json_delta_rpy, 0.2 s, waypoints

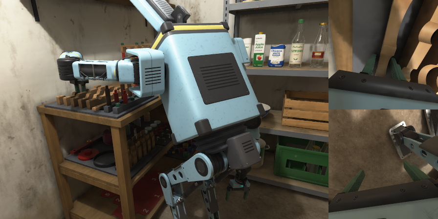R -26 -262 228, 6 13 -99, 31 94 15, 110. L 602 433 868, 0 0 -100, -84 -54 0, 41. Base. Camera -741 610 1172, 83 -46 -32, -50 -87 -4

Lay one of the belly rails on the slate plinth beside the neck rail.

{"right": {"position": {"x": 0.6, "y": 0.2, "z": 0.1}, "rotation": {"roll": 0.5, "pitch": 0.1, "yaw": 0.4}}, "left": {"position": {"x": -0.2, "y": 0.2, "z": -0.1}, "rotation": {"roll": -0.2, "pitch": 0.0, "yaw": -0.1}, "grip": 0.01}, "base": {"forward": -0.2, "left": -0.1, "turn_left": 0.0}}
